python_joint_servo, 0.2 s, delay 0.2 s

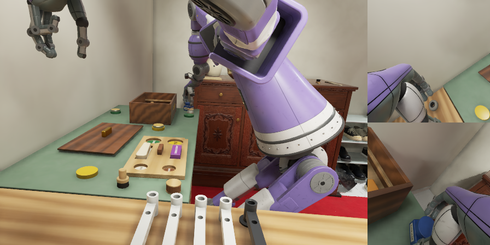R joints -3 133 -60 114 152 30 25, 240 -621 808, 0 0 -100, 47 -88 0, 49, tips 15 14 124, 24 78 125, 6 78 125, -10 43 57. L joints 147 82 -86 127 85 -84 44, 442 298 1072, 0 0 -100, -100 2 0, 45, tips 15 -9 125, 21 -71 127, 4 -67 126, -10 -40 66. Torso joints 361. Base. Camera 170 769 1072, 6 -96 -27, -100 -8 4
right.servo_j([-0.054, 2.317, -1.053, 1.987, 2.657, 0.521, 0.435])
right.gripper.move(0.049)
right.move_thumb(0.015, 0.014, 0.124)
right.move_index(0.024, 0.078, 0.125)
right.move_middle(0.006, 0.078, 0.125)
right.move_ring(-0.010, 0.043, 0.057)
left.servo_j([2.558, 1.432, -1.504, 2.214, 1.480, -1.471, 0.767])
left.gripper.move(0.045)
left.move_thumb(0.015, -0.009, 0.125)
left.move_index(0.021, -0.071, 0.127)
left.move_middle(0.004, -0.067, 0.126)
left.move_ring(-0.010, -0.040, 0.066)
torso.move(0.361)
base.move(0.000, 0.000, 0.000)

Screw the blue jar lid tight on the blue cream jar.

right.servo_j([0.189, 2.177, -1.250, 1.798, 1.722, 0.598, 0.592])
right.gripper.move(0.052)
right.move_thumb(0.015, 0.013, 0.124)
right.move_index(0.024, 0.080, 0.125)
right.move_middle(0.006, 0.079, 0.125)
right.move_ring(-0.010, 0.041, 0.064)
left.servo_j([2.558, 1.430, -1.504, 2.212, 1.480, -1.472, 0.766])
left.move_thumb(0.015, -0.009, 0.124)
